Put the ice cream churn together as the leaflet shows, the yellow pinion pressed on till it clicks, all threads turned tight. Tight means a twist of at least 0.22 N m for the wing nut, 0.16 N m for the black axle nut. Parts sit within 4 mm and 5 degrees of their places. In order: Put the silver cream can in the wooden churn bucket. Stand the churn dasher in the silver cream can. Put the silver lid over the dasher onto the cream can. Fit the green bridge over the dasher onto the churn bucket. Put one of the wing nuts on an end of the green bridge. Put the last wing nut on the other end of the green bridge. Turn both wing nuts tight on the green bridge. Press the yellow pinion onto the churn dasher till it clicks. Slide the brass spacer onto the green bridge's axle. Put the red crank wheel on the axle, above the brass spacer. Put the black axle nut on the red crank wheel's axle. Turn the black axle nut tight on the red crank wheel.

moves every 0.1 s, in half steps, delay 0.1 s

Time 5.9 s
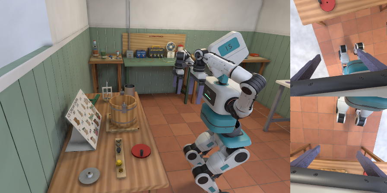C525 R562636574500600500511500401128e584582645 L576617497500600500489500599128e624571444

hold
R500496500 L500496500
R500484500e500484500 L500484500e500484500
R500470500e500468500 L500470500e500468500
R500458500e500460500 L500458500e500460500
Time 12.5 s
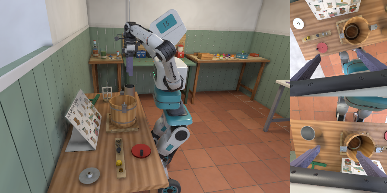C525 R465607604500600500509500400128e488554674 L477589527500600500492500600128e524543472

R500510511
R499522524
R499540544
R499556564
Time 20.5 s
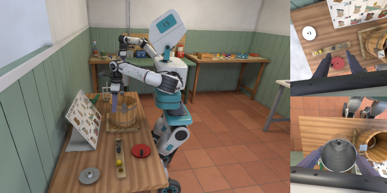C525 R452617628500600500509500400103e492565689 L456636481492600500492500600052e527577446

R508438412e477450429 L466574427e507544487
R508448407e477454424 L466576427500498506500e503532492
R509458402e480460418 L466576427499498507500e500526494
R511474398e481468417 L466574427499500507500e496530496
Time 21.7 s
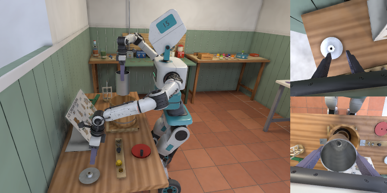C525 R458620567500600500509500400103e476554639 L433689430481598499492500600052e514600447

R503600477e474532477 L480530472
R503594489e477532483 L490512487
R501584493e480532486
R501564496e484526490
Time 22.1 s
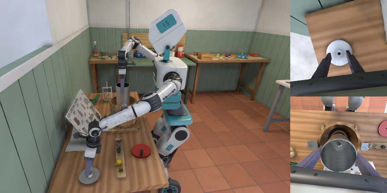C525 R459642563500600500509500400103e471561635 L430695425480598499492500600052e510602449

R501544499e490516493
R500520503
R501504501
hold
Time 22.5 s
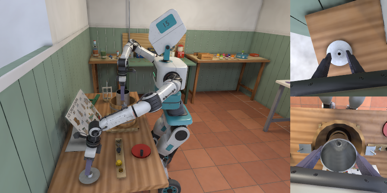C525 R459650563500600500509500400103e469563634 L430695425479598498492500600052e510602449

hold
R500510500
R500524500
R500540500
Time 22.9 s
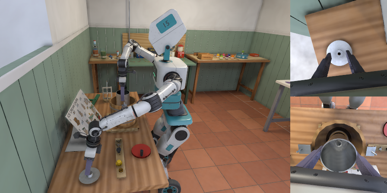C525 R459653562500600500509500400103e469565634 L430695425479598498492500600052e510602449

R500548500
R501544499
R500536500 L500500500
R500530500
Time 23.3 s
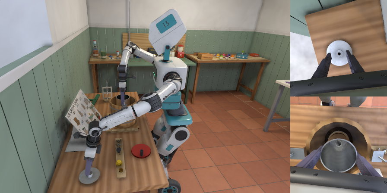C525 R459663562500600500509500400103e466569632 L430695425479598498492500600052e510602449

R501528501
R501526501
R500522500e499506493
R501510499
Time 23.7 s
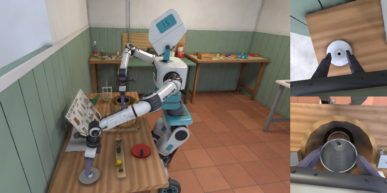C525 R459669563500600500509500400103e465572632 L430695425479598498492500600052e510602449

R500500500
hold
hold
R500502500500500500510
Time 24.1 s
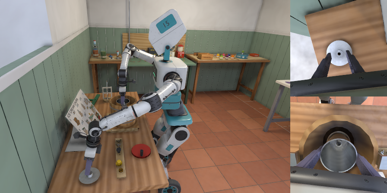C525 R459670562500600500509500400103e465572631 L430695425479598498492500600052e510602449

R500502500500500500509
hold
hold
hold
hold
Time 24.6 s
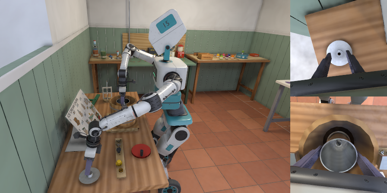C525 R459670562500600500509500400112e465572631 L430695425479598498492500600052e510602449

R500492500
R500478500
R500454500
R500426500
R496408507500502500500
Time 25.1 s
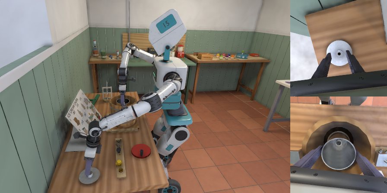C525 R459665562500600500509500400112e466570632 L430695425479598498492500600052e510602449

R489404520500506500500e523456531
R479414541500508500500e521462544
R465434564500510500500e517476562
R457456581501512499500e514490571
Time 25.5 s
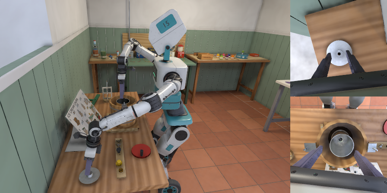C525 R456645567500600500505500400112e471561640 L430695425479598498492500600052e510602449

R452474591501512499500e513500572
R451488592500510500500e512506571
R450498594500510500500
R450504594503512500500
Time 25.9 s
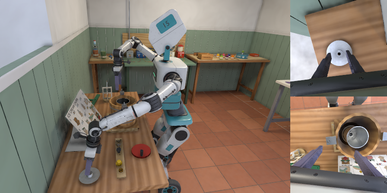C525 R446638586500600499496499400112e474561656 L430695425479598498492500600052e510602449

R450510594503512500500
R450512591500510500500e513520552
R450516594501510501500e516516547
R451516592501512501500
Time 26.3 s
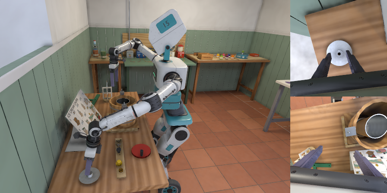C525 R435640607500600499488499401112e476565669 L430695425479598498492500600052e510602449

R450518591501512501500
R450520591500512500500
R451520592500512500500
R451520592503510500500e506518520
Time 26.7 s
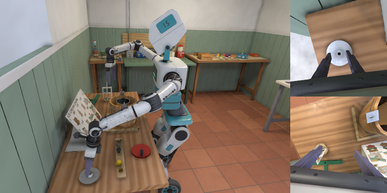C525 R424644627500600499479499402112e479571678 L430695425479598498492500600052e510602449

R451520592503510500500e501516513
R452516588501510501500e499518510
R452514585501510501500e497518506
R461510571501508501500
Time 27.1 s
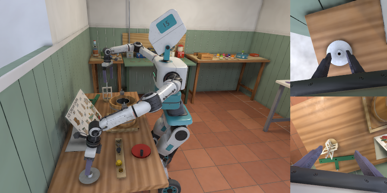C525 R412648650500600500471500404112e479576682 L430695425479598498492500600052e510602449

R473504547501504501500
R486500526501502501500
R493498510
hold
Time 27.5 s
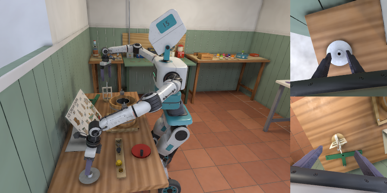C525 R406649659500600500468500405112e478578682 L430695425479598498492500600052e510602449

hold
hold
R501518499500500500460
R500538497500500500460
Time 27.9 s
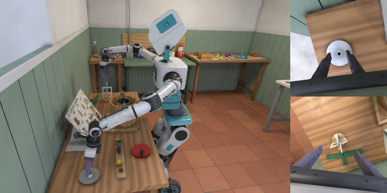C525 R406650659500600500468500405112e478579682 L430695425479598498492500600052e510602449

R499558499500502500460
R500568500
R500562500499500501460
R500546500499500501460
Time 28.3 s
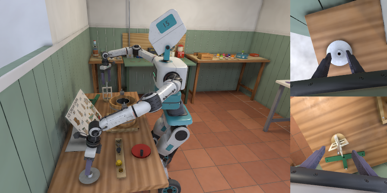C525 R406663659500600500467500406073e477584683 L430695425479598498492500600052e510602449

R500522500500500500468
R500506500
hold
hold
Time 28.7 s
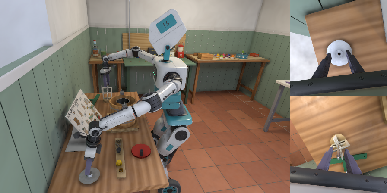C525 R406667659500600500467500406040e476585683 L430695425479598498492500600052e510602449

hold
hold
R500500500500500500460
hold
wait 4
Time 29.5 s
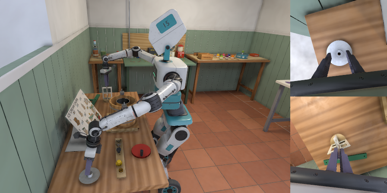C525 R406667659500600500467500406009e476585683 L430695425479598498492500600052e510602449

R500492500
R500476500
R501450496e507474499
R506422489e510462496
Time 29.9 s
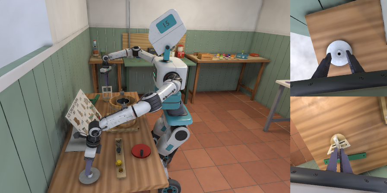C525 R406664659500600500467500406009e476585683 L430695425479598498492500600052e510602449

R514406474e513458496
R524406456e514456494
R532412442e513456490
R535418433e513458487
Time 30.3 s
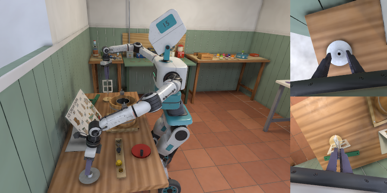C525 R411642650500600500467500406009e480573682 L430695425479598498492500600052e510602449

R536422429
R541428425
R542432423
R543434422
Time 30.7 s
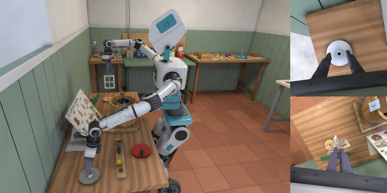C525 R420626634500600500467500406009e481565677 L430695425479598498492500600052e510602449

R543436422e507460467
R543440419e507458462
R546442416e505462458
R545446415e503466455
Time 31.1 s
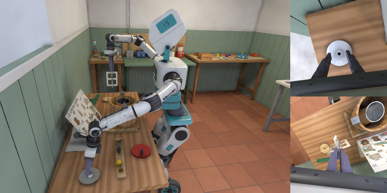C525 R429614618500600500467500406009e482558671 L430695425479598498492500600052e510602449

R546450414e504468450
R548454412e505468446
R548458409e505470443
R549464408e505472441
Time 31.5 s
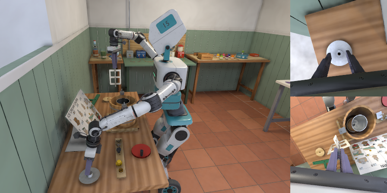C525 R439603599500600500467500406009e483551660 L430695425479598498492500600052e510602449

R550474406e505476438
R552484405e508480435
R550502406
R549524411
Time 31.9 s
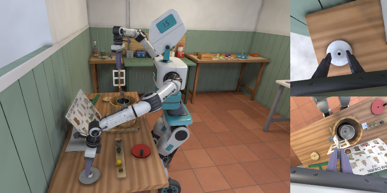C525 R451599578500600500467500406009e484545645 L430695425479598498492500600052e510602449

R539550426
R528572449e490510470
R515574470e489510486
R507556487
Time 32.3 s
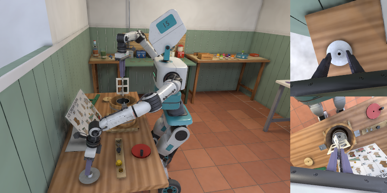C525 R459613563500600500467500406009e483546634 L430695425479598498492500600052e510602449

R501532499
hold
R500500500
hold
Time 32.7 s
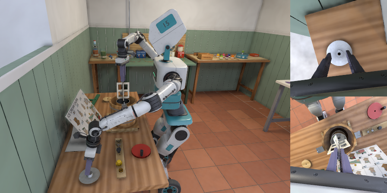C525 R459617563500600500467500406009e481547635 L430695425479598498492500600052e510602449

hold
R499514499 L499518501
R499534499 L500536503
R499556499 L500544503
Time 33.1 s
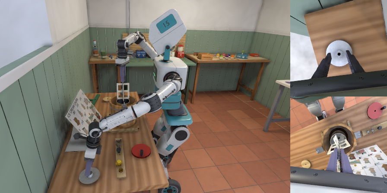C525 R459620562500600500467500406009e481548634 L430697425479598498492500600052e510603449

R499568499 L499540501
R500574500e487518496 L499524499
R501574501e487516493
R501574501
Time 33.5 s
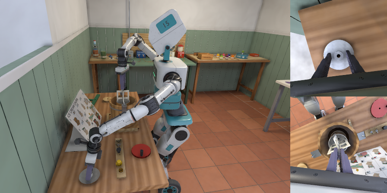C525 R459635562500600500467500406009e478552634 L429704425479598498492500600052e508607451

R500574500
R500574500
R500572500
R500558500e490518487
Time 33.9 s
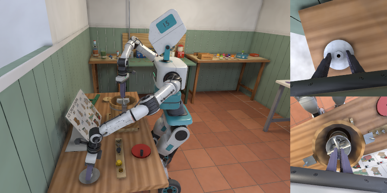C525 R459652562500600500467500406009e473557632 L429704425479598498492500600052e508607451

R500540500
R500520500
hold
hold
